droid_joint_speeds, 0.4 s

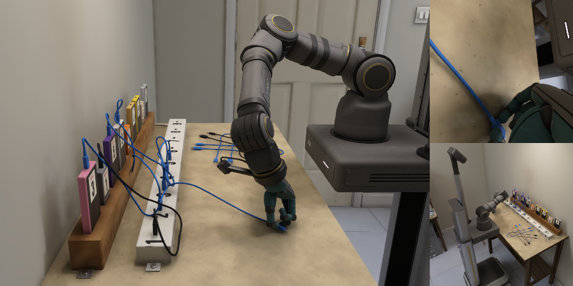R joints -2 67 58 93 140 -72 22, 316 295 822, 2 36 -93, -73 -64 -26, 3, tips 15 28 90, 15 50 91, 5 36 61. Torso joints 564. Base. Camera 472 986 1243, -3 -94 -33, -100 3 1

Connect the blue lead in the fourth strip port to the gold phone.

[-0.05, 0.05, -0.02, -0.11, -0.01, -0.04, -0.03, 1.00, 0.000, 0.005, -0.002, 0.000, -0.003, -0.002, 0.000, 0.000, -0.013, 0.000, 0.000, 0.000, 0.000]
